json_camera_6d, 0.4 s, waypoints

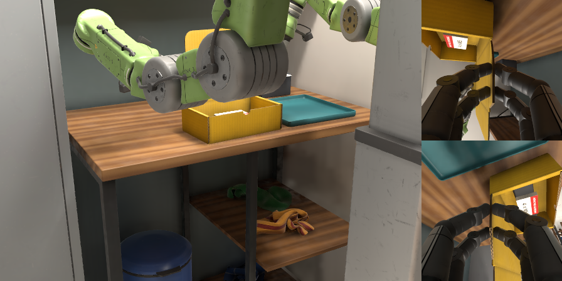R 147 -215 1354, -45 87 22, 14 31 -94, 0, tips 19 -7 146, 18 6 146, -18 7 146, -18 -7 146. L -101 -159 1222, 60 30 74, -72 -21 66, 0, tips 19 8 146, 18 -6 146, -18 -7 146, -18 7 146. Base. Camera 1183, -1 -95 -32
{"right": {"position": [0.147, -0.215, 1.354], "rotation": [0.882, 0.391, 0.262, 0.142, 0.309, -0.940], "gripper": 0.000, "thumb": [0.019, -0.007, 0.146], "index": [0.018, 0.006, 0.146], "middle": [-0.018, 0.007, 0.146], "ring": [-0.018, -0.007, 0.146]}, "left": {"position": [-0.101, -0.159, 1.222], "rotation": [-0.348, 0.933, -0.090, -0.721, -0.206, 0.662], "gripper": 0.000, "thumb": [0.019, 0.008, 0.146], "index": [0.018, -0.006, 0.146], "middle": [-0.018, -0.007, 0.146], "ring": [-0.018, 0.007, 0.146]}, "base": [0.000, 0.000, 0.000]}

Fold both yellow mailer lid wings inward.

{"right": {"position": [0.147, -0.211, 1.343], "rotation": [0.883, 0.469, 0.022, -0.142, 0.311, -0.940], "gripper": 0.000, "thumb": [0.019, 0.005, 0.140], "index": [0.018, -0.013, 0.136], "middle": [-0.018, -0.012, 0.136], "ring": [-0.018, 0.011, 0.137]}, "left": {"position": [-0.089, -0.157, 1.215], "rotation": [-0.213, 0.961, -0.174, -0.897, -0.122, 0.425], "gripper": 0.000, "thumb": [0.019, -0.005, 0.140], "index": [0.018, 0.012, 0.137], "middle": [-0.018, 0.011, 0.137], "ring": [-0.018, -0.011, 0.137]}, "base": [-0.001, -0.001, 0.000]}
